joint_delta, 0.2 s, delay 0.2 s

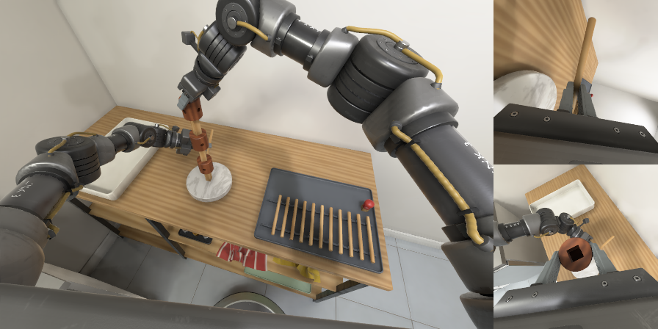R joints 98 -11 -77 59 -64 -4 97, 607 213 419, 28 58 -76, 90 -44 0, 57. L joints 68 32 -97 45 -19 48 136, 701 226 134, 28 -84 -47, 3 -48 88, 11. Torso joints 855. Base. Camera 126 6 726, 64 6 -77, 9 -100 0

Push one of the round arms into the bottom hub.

R499497498495500502497490 L490527516556497471500497 B500500500
